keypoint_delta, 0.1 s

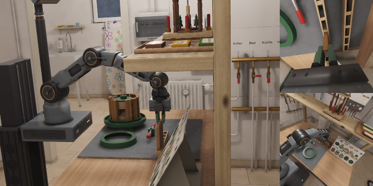R 68 509 1623, 0 100 1, 98 0 -19, 13. Base. Camera 657, -1 22 97, 100 6 0

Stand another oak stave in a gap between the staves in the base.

R500492500506500499494500501 B500500500
